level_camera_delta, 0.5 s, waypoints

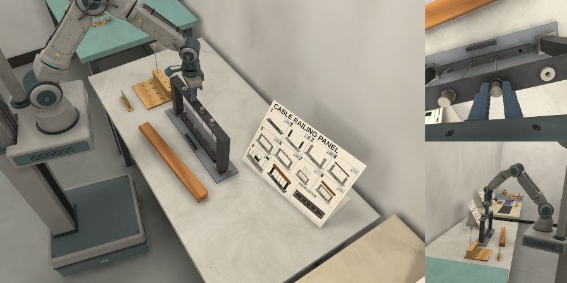R -80 977 1039, 0 100 0, -37 0 93, 16. Base. Camera 1220, 0 77 63, 100 0 0

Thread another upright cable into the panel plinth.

R500500500500545500491 B500500500
